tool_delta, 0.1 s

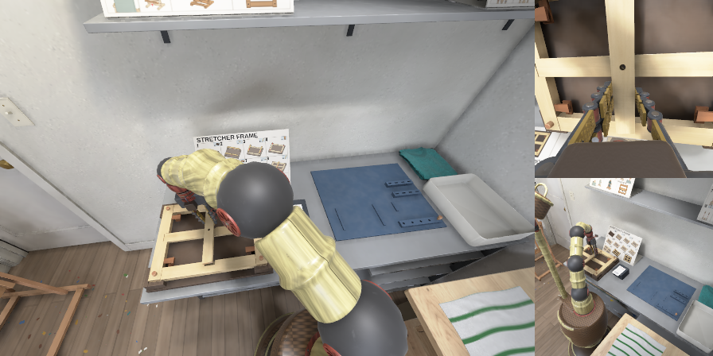R -230 717 421, 18 98 0, -97 18 -14, 35. Base. Camera 1608, 0 75 66, 100 0 0

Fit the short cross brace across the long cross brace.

R501499503500500500465 B500500500
